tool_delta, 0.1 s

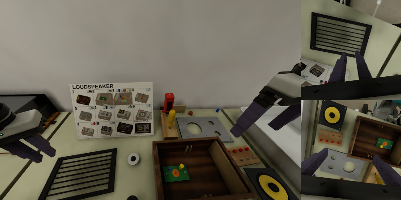R 313 252 175, -1 100 0, -98 -1 -17, 128. L -350 353 141, 0 100 0, -86 0 -50, 24. Base. Camera 1304, 0 63 77, 100 0 0

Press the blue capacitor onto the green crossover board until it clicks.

R492492516497499504500 L500500500 B500500500
